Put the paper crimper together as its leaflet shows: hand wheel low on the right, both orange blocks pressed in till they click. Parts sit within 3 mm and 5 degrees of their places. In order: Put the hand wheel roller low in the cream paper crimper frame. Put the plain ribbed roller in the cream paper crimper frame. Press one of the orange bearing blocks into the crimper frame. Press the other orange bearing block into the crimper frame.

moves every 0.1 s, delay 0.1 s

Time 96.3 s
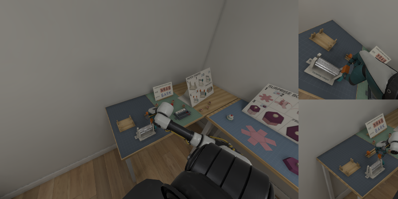C539 R506645370498600502452497588012t516529623i516567624m506545563r490543556l478542551e577608293 E459539

R499504500
R498504500
R499505499
R499505499
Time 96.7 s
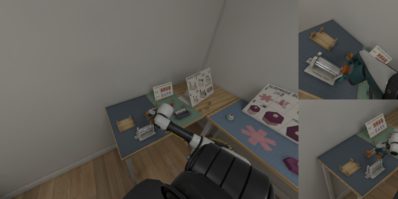C539 R506647370498600502452497588012t516529623i516567624m506545563r490543556l478542551e576610292 E459539

R499505499
R499505499
R499505499
R499504499
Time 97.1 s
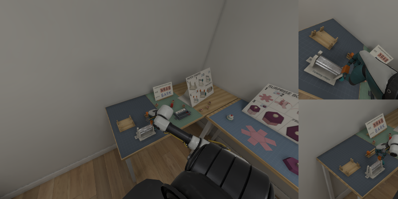C539 R506650370498600502452497588012t516529623i516567624m506545563r490543556l478542551e575611290 E459539

R499504499
R500505499
R500508499
R500510499
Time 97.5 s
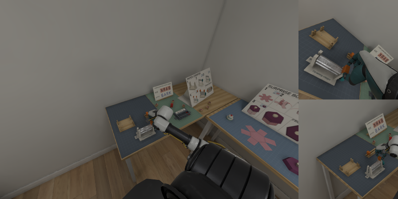C539 R505651370498600503452496588012t516529623i516567624m506545563r490543556l478542551e574612290 E459539

R500512499
R500514499499501499500t505540480
R501516498
R501517498
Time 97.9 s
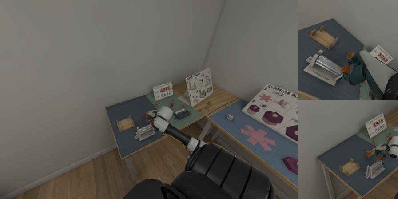C539 R505651371498600504452495588012t515529623i516567624m506545563r490543556l478542551e573613290 E459539

R501520498
R498500502500500500500
R499499501499500499500
R499500501499500500500
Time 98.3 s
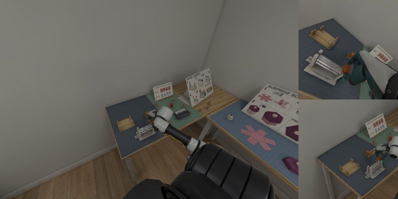C539 R506651371498600504452495588012t515529623i516567624m506545563r490543556l478542551e573613290 E459539

hold
hold
R498500500
hold
R499499500499500499500
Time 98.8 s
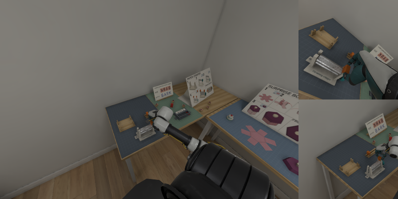C539 R506651370498600503452496588012t515529623i516567624m506545563r490543556l478542551e574613289 E459539

R499498500
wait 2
R499497499
Rt503531487i504469487
Rt501511497i501489497
